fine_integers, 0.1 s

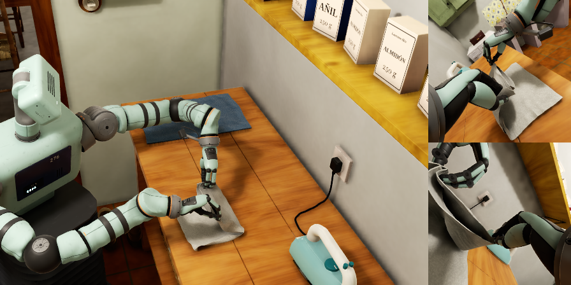R 606 241 961, 51 43 -74, 43 61 66, 0, tips 10 40 103, 17 44 106, 3 42 105. L 489 329 959, -4 -18 -98, -88 48 -5, 2, tips 14 -35 103, 17 -49 105, 4 -49 105. Camera 1198 -520 1924, -50 63 -59, 76 64 4
60609,24060,96088,8785,24807,8794,0,978,3998,10303,1669,4448,10591,273,4182,10523,48911,32881,95900,15329,-25887,2048,225,1429,-3460,10253,1673,-4945,10519,418,-4945,10467

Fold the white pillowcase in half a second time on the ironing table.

60444,22990,93668,9094,25346,8787,0,1378,4798,10002,1669,3448,10191,373,3882,10323,48699,31638,94916,15277,-26055,1821,0,1534,-4887,9626,1659,-3648,10004,353,-4434,10267
